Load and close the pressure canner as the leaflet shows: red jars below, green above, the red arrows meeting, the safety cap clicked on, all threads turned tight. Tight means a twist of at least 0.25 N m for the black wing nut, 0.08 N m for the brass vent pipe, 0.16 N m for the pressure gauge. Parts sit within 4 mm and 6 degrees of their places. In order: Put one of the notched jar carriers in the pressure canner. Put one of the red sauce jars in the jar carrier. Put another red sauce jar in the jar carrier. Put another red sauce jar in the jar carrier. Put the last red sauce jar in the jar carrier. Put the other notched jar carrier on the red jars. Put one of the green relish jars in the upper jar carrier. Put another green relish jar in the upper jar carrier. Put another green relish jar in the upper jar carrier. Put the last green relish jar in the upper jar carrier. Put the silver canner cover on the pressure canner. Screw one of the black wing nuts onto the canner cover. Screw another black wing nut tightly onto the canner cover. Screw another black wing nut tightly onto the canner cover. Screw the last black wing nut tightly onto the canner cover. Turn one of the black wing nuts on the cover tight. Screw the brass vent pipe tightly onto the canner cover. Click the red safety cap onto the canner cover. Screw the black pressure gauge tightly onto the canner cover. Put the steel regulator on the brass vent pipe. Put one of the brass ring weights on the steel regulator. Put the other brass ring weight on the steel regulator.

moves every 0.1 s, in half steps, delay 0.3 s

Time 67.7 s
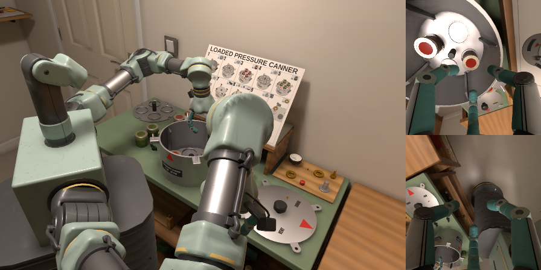C536 R509613331500600500400500496059t500462646i532519646m468519646e487585272 L501650474514599500549493587061t500539646i534481647m467481646e438604514

L395488595500530500500
L396488594500532500500
L401496599500532500500
L409504604500532500500
L428524611503532501500
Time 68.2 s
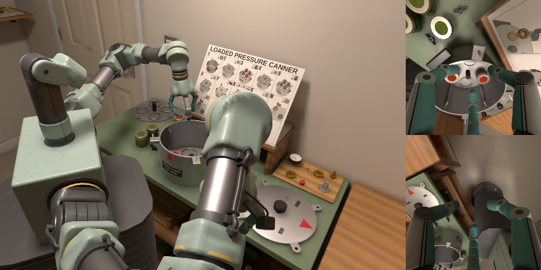C536 R509613331500600500400500496059t500462646i532519646m468519646e487585272 L480646494514599497568493573061t500539646i534481647m467481646e412603524

L451542614503532501500
L480564613503532501500
L505578609500532500500
L524586603502532499500
L530588596502530499500
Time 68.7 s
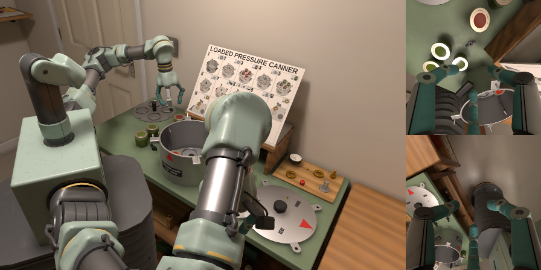C536 R508613331500600500400500496059t500462646i532519646m468519646e487585272 L464650517513599494583493556061t500539646i534481647m467481646e390609527

L530584581502526499500
L524574562502520499500
L515548535502514499500
L506522515
hold
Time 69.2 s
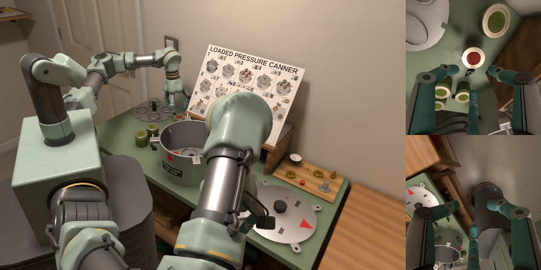C536 R509613331500600500400500496059t500462646i532519646m468519646e487585272 L469668538511599491593493536061t500539646i534481647m467481646e393615528

hold
hold
hold
hold
hold
